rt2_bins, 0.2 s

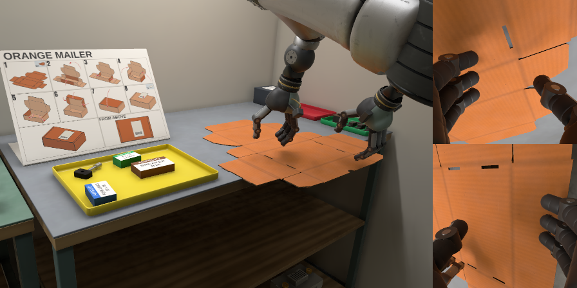R 504 -140 64, 53 -2 -85, -83 -21 -52, 79, tips 0 -50 145, 23 45 147, 0 46 147, -23 46 147. L 633 45 60, 25 10 -96, 20 97 15, 59, tips 0 41 145, 23 -36 147, 0 -36 147, -23 -36 146. Base. Camera -157 633 367, 83 -44 -33, -45 -89 5

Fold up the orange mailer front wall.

0 106 140 113 121 135 133 113 128 128 128 128 130 128 128 130 128 128 129 128 123 116 122 114 153 173 144 128 130 128 128 129 128 128 128 128 128 128 128 128 128 128
